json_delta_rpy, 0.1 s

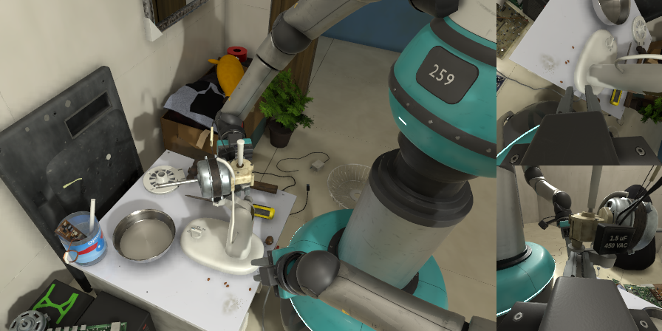R 222 -212 210, 24 97 -6, 97 -24 0, 8. L 238 -75 106, 12 -56 -82, -13 -83 54, 20. Camera 431 223 752, -32 -64 -70, -92 40 6

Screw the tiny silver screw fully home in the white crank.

{"right": {"position": {"x": 0.1, "y": -0.8, "z": 0.0}, "rotation": {"roll": 0.2, "pitch": 0.0, "yaw": 0.5}, "grip": 0.00}}
